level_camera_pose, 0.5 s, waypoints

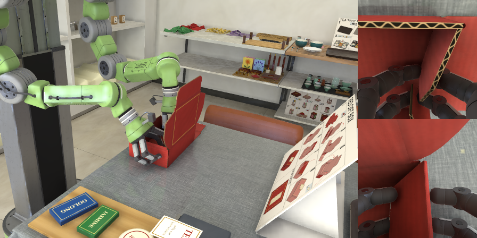R -22 527 836, 65 72 -24, -44 11 -89, 32, tips 19 -28 131, 18 20 127, -18 21 128, -18 -32 131. L 23 530 1016, 17 98 -9, 45 0 89, 0, tips 19 11 145, 18 -2 141, -18 -8 144, -18 6 143. Base. Camera 551, 3 42 91, 100 -6 0
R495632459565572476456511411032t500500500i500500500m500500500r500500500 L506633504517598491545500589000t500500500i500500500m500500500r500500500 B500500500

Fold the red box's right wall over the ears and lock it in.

R495631458562572469455500411010t500512495i500494498m500491497r500518493 L506636505515599492545500590000t501482491i500520489m500517492r500484492
